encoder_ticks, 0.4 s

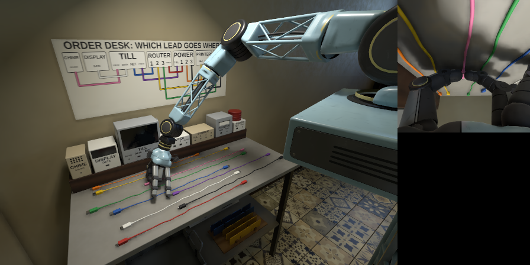R joints 18 82 37 88 -27 16 -154, 742 233 809, 5 49 -87, -98 18 5, 2, tips 0 -15 158, 30 131 151, 0 11 160, -30 121 160. Torso joints 734. Base. Camera 67 530 1366, 68 -62 -40, -68 -73 -2
2258,2985,2470,3054,1740,2234,295,2,0,-15,158,30,131,151,0,11,160,-30,121,160,734,0,0,2048

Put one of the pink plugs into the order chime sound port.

2256,2979,2469,3060,1739,2229,298,0,0,3,145,30,126,155,0,-16,141,-30,126,155,734,0,0,2048
